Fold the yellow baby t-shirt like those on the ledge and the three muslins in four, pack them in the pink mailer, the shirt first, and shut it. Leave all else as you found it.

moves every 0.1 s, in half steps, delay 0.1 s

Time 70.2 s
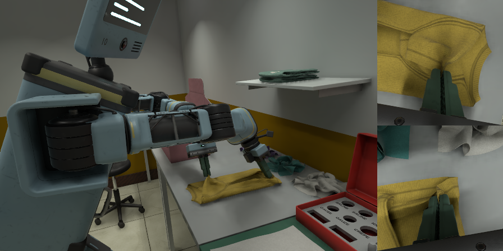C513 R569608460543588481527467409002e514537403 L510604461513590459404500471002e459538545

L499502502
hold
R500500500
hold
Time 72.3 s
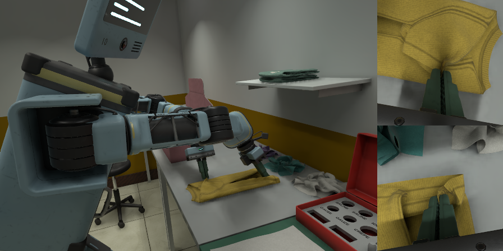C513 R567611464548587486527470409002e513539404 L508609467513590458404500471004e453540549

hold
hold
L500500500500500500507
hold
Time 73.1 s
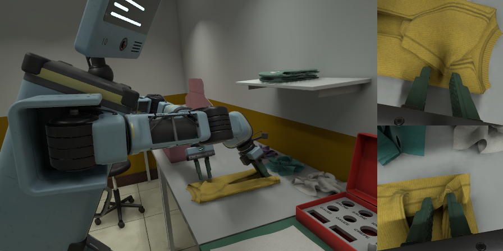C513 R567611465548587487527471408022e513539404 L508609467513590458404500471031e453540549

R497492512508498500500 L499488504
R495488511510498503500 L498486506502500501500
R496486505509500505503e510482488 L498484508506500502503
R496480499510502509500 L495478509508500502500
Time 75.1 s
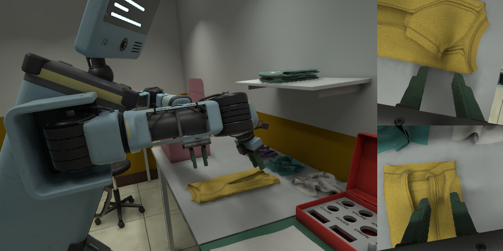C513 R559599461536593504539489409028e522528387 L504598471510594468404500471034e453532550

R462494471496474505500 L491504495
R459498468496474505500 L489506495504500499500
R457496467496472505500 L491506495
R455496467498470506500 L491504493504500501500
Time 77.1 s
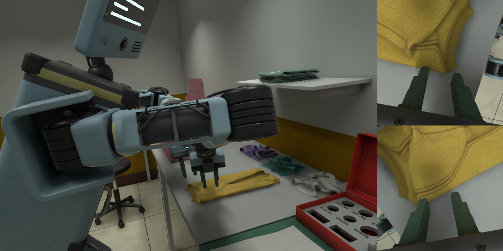C513 R510601437506598517600493505031e526523357 L493604465509598483405504470031e460531545

R469512493498476501500 L493504496
R472510494498478501500 L493502496502500501500
R474510495498482501500 L493504496502500501500
R480510497499484502500 L495502496502500501500
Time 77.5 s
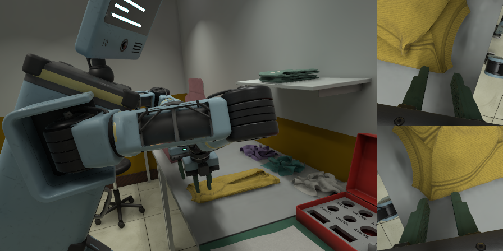C513 R503604435502599516597494522031e526523358 L491604464510598485405505471031e461532544

R486506498500490500500 L496502499502500501500
R494502498500496500500
hold
hold
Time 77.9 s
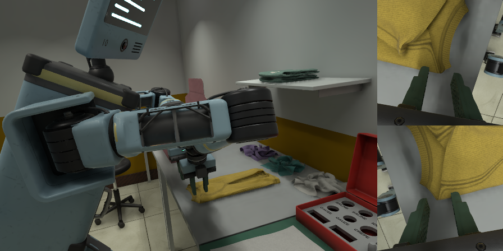C513 R501605435501599516596495528031e526524358 L491605464509599486405505470031e462532543

R500502500
R501510502 L502508499
R503518503 L506518500
R505524504 L508524502e504508495
R505526504 L506526502e504508493
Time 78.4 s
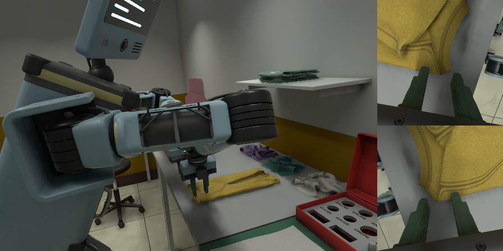C513 R501607435501599516596495528031e526525359 L491607464509599486405505471031e462533543

R503526503 L504526499
R502524501 L504524501
R500520500 L502518501
R500514500 L500514500
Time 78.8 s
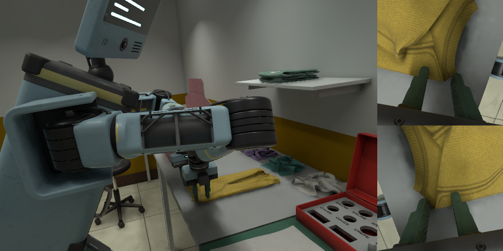C513 R502612436500599516596495528031e527529360 L492612464509599486405505471031e463536542

R500508500 L500510500
R500506500 L500506500
hold
L500502500
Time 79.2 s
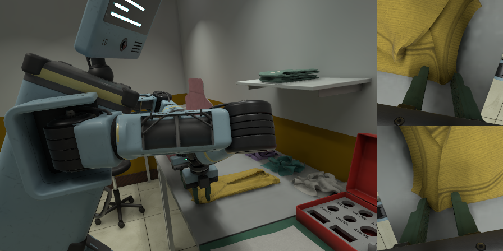C513 R502614436501599516596495528031e526530360 L492614464509599486405505471031e463537542

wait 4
R500504500 L500502500
R500506500500500500490 L502504501500500500490
R502506501500500500490 L504504501500500500490
R506504502499500502490 L506504502500500500490
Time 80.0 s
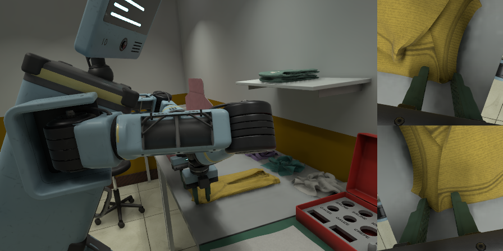C513 R502615436501599517596494528028e526530360 L492615464510599486405505471031e463537542

R506506502 L506504502499500502496
R506506502498500501492 L506504502499500502490
R508506502 L506504502
R506506502500500500494 L506504502500500500494
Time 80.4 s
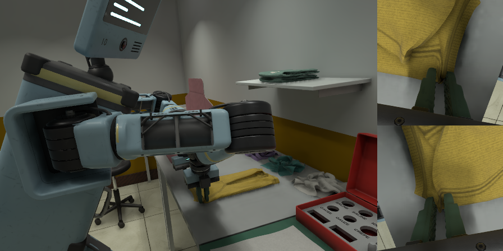C513 R503614436501599516596495528011e526530360 L494615465510599486405505471012e463537542

R508506500500500500494 L510504503500500500494
R510506501 L510504503
L508504502
hold
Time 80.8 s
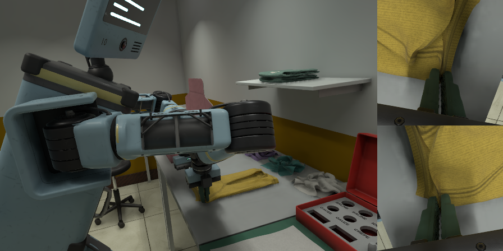C513 R504614437501599516596495528005e526530360 L495615465509599486405505471005e463537541

R502506501500500500490 L501504502500500500490
L501504502
hold
hold
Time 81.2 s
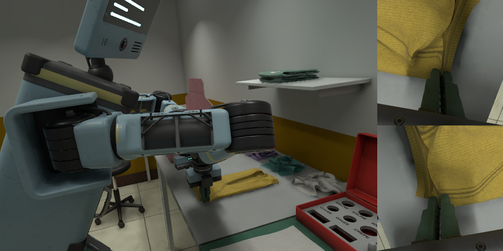C513 R505614437501599516596495528004e526530360 L495615465510599486405505471004e463537542

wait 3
R502496499 L502494501
R502486499e500484500 L502486501
R502478501 L504476501
R502470501 L504470501
R506464502 L506466502
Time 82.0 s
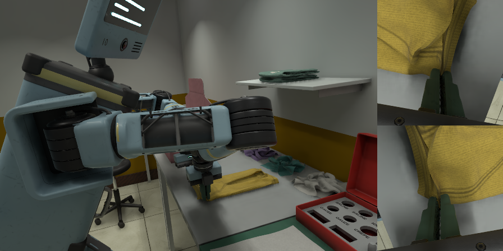C513 R505612437500599516596495528004e527528360 L496612465509599486405505471004e463536542

R508462502 L508462502
R512458503 L513458506e500470500
R517456505 L517454505
R529450508 L529448508
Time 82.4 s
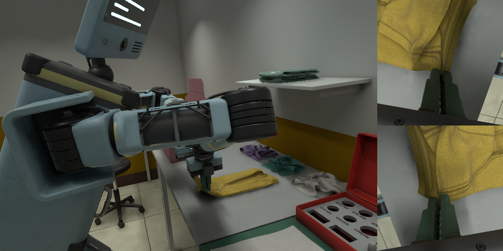C513 R507604437500599516596495528004e526523359 L498603466509599486405505470004e463531542

R540446511501500498500 L542446512502498499500
R555446517e496468499 L556450516
R563454520501500498500 L564456518501500498500
R569468521501500498500 L571466522
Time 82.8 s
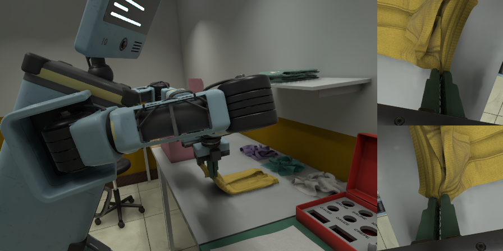C513 R515592440501599516596494528004e526517357 L506592468510599487405506470004e463524542

R573480522501500498500 L575478521501500498500e514490485
R580488524501502496500 L581488523501500496500e520494479
R584492526 L585492524e521496477
R582500525 L585498524
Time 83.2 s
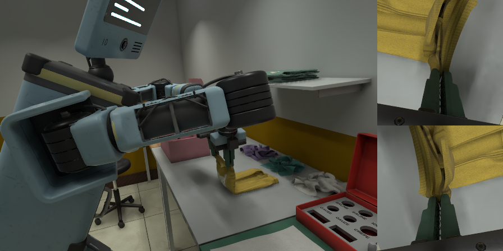C513 R531587445503599517596493527004e526516360 L522587473511599487405507470004e466522539

R581508523501500496500 L581508523501498496500
R577522521 L577524523
R573530522e499526541 L573532522
R563536520e497526541 L564536518501500498500
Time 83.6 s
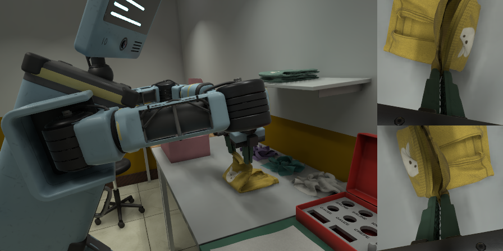C513 R548588450504598517596491527004e526521367 L540588478513598488405509470004e472525532

R553534517501500496500e497528534 L554534515
R542532512e495526526 L544532512
R535528510e495524526 L537530508
R529526508e495522526 L529528508
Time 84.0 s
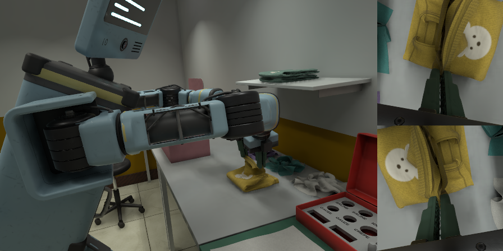C513 R560596454505598517596490527004e525527376 L552596482514598488405509470004e477530525

R523526508e494520523 L525526507
R517522505 L519522505
R513518504 L513518504
R508512502 L506510502
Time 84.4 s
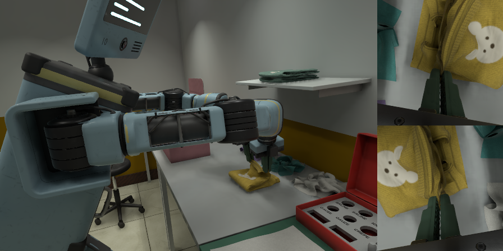C513 R565601455505598517596490527004e524531381 L558601483514598488405510470004e480534520

hold
hold
hold
hold
R499504498 L498504499
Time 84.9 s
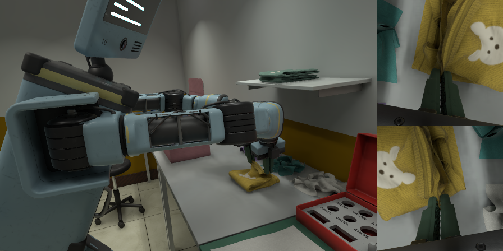C513 R566603456506598517596490527004e524532382 L558602484514598489405510470004e480535519

R497508497 L496508501
R495510496499500502500 L494512500499500502500
R495512496 L492512500
R493514494498500501500 L490514499499500502500
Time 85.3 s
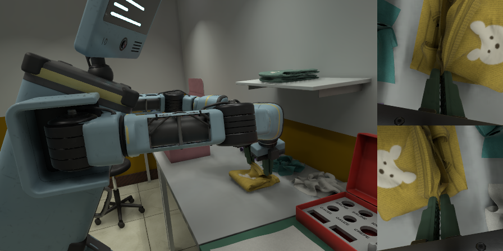C513 R565604455505598517596490528004e524533381 L557604484514598488405510470004e480536520

R493516494498500501500 L490514499501500502500
R493516496497500503500 L492514500
R493514496 L492512500501500502500
R495510496 L491512502
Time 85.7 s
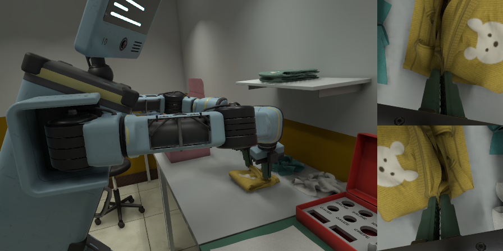C513 R564607454503599515596492528004e524535381 L556607483512599489405508470004e479537520

R497508497 L494510500499500502500
R497506497
hold
hold
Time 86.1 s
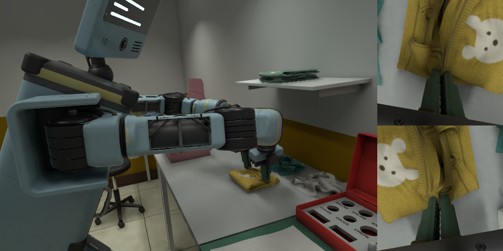C513 R563609454503599515596493528004e524535380 L554609483511599488405507470004e479538521

hold
hold
R506502502 L506500502
R512502503 L512500503
R513502504501500498500 L513502504502500499500
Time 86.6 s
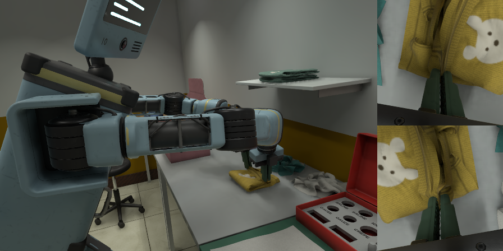C513 R564609454503599515596493528004e524536381 L555609484511599488405507470004e479538520

R513500504 L513502506
R513500504501500498500 L513500506501500496500
R515500504499500498500 L513500504
R515502504499500496500 L513502504
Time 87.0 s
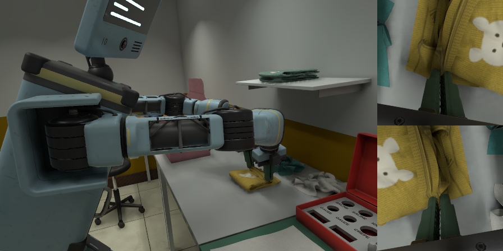C513 R567609455504599516596492528004e523537383 L558609485513599489405509470004e480538518

R513502504501500496512 L513502504501500498512
R510502503
R506500502 L506500502
R504500501 L504500501
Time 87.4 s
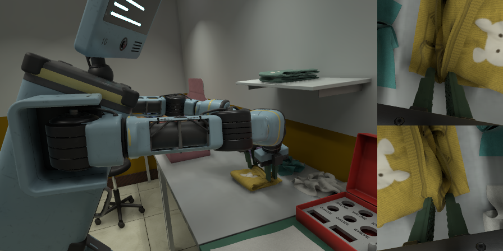C513 R569609455506599516596490528016e522537385 L560609485514599490405510470016e481539516

R504500501501502498500 L506500502501498498500
R508500502501502496500 L508500502501498496500
R512500503502500494500 L510500503502500494500e502492501
R513500506502500494500 L513500504502500494500
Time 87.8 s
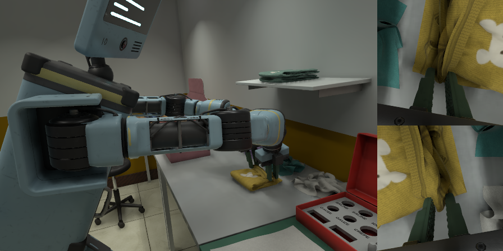C513 R571609456508598516596488527016e522537386 L561609486516598490406512469016e481539516

R517500505502502494500 L517500505502500492500
R519500505502502492500 L520502503502498492500
R519502505502500492500 L519502505502498494500
R519502505502500494500 L519500505502498494500
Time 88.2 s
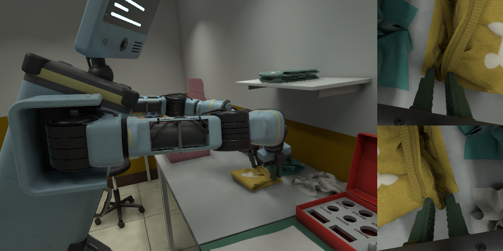C513 R574609457513598518595483526016e522538387 L565609487521598492407517469016e482539515

R519500505502502494500 L519500507502500492500
R517502507502502492500 L517502505502500492500
R515500506502500492500e498494506 L515500504502498494500
R512496503502500492500 L514494502502498494500
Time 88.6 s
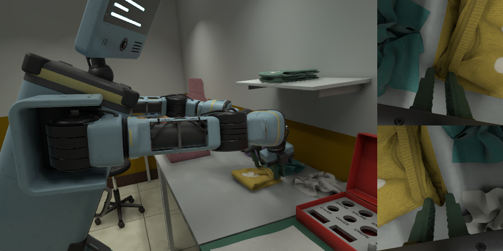C513 R578609458518597519594478525016e521539389 L569609488525596493408522469016e482539513

R510488503502502492500 L512488503502500492500
R510480503502502492500 L508480502502500492500
R508474502502502494500 L505474504502498492500
R504482501501500496500 L504482501
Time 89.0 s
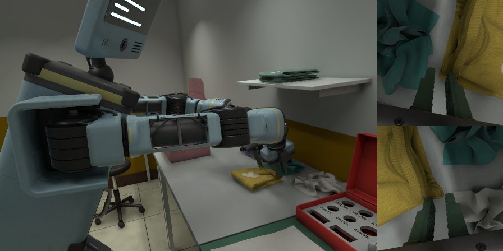C513 R580606459523595520593472524016e521536388 L571606488530595495409527469016e482538514

hold
R500500500
L500500500
R498496499500500500504 L498498499500500500504
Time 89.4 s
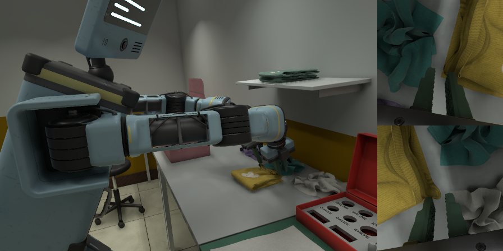C513 R580605459524595521593471524016e522535387 L572605489532595495410529468016e482537515

R487488496501502498500 L487488496501500496500
R474478491502502494509 L473478492504500495506
R458470486502500492500 L456470488504498493500e476464549
R447470483503500490506 L444470484503498490507e473460553
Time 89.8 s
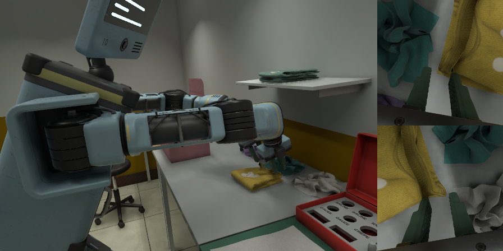C513 R577601458527594521592468523026e523532383 L568601487534594497410532469026e480535519

R437480480503502490500 L434478482503498488500
R429490480503502488505 L427490480503498488505
R425498477504502487500e502464461 L422500476504498487500
R423504477504502487504 L418504473504498487504
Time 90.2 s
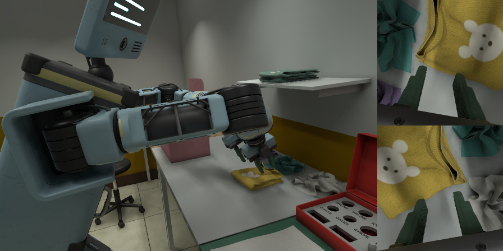C513 R563598453536590523589459521037e526523371 L553597483543590500414540468038e473528530

R423510477504502487500 L418508473504498487500
R427514478503502488503 L425512473504498487500
R439516481503502490500 L436516478503498490500
R452516485502502492500 L449516482502498492500e493508509
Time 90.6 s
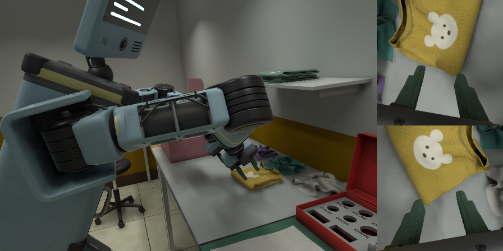C513 R547599448545586526585450519044e526519364 L536599477552585503420550468042e468528537

R474510491 L472510490
L491502495501500498503
R500500500
hold
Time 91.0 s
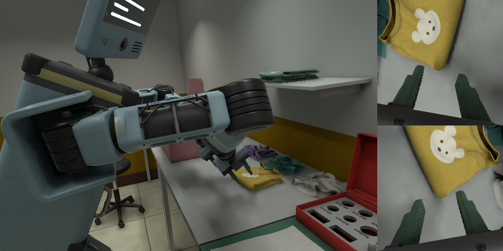C513 R542601447547584526583448517044e526521363 L531601475555584504421553468045e467529538

hold
hold
R501508502501498496500 L502508499501498498500
R503514503502498494497e500506506 L502514499504496495497
R506520502502498492500e500510506 L504520499504494493500
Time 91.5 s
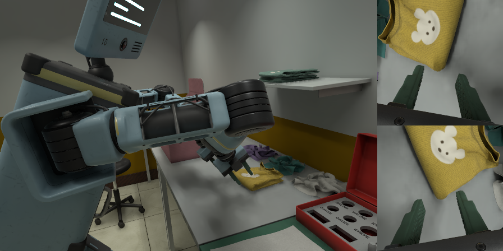C513 R542602447548583527582446518043e526521364 L531602475555583505422554467043e467530538

R507518504503496488500 L509520498503494488500
R507522504504496487500 L508522500504492487500
R509522505506496487497 L510520501506490487496
R511516505506496487500 L510516501505492489500
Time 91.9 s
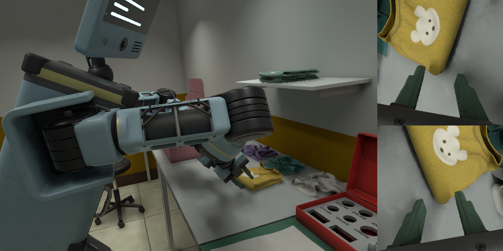C513 R544606448554578530577439519038e526525365 L533606475562578510429561465038e469534536

R512514503503496488500 L512512501503492488500
R513510504 L512510503
R513508504501498498500 L513508504
R513504506 L513506504
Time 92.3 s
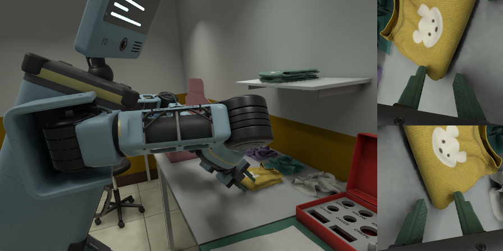C513 R547609449559574533573434519038e526529365 L535609476566574515434566464038e471539533

R513504506 L512504503
R511502505 L511502505
R508502502 L509502505
R504500501
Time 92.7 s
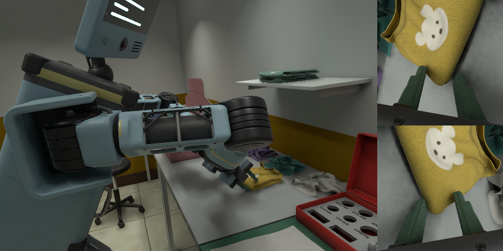C513 R549610450558574534572434519038e526529365 L538610477566574515434566464038e471539533

R502500501
hold
hold
R504502501 L504500501
R508502502500500500493 L508502502500500500493
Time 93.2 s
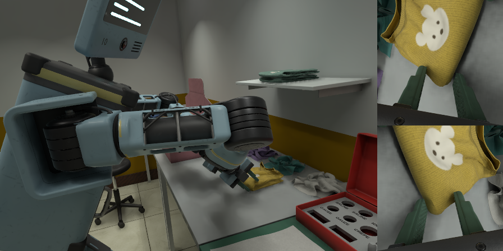C513 R549610450558574534573434519038e526529365 L538610477566574515434566464038e471539533

R506502502
R502504501500500500490 L502504501500500500492
R500504500500500500490
R500502500500500500490 L500502500500500500490
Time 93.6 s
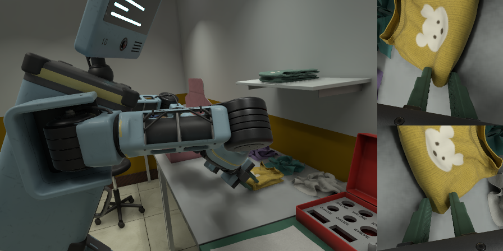C513 R550611450558574534573434519021e526530366 L539611477566574515434566464024e471539532

R500502500 L500502500500500500490
R500504500500500500492 L500504500500500500493
R500504500500500500492 L500504500500500500493
R500504500
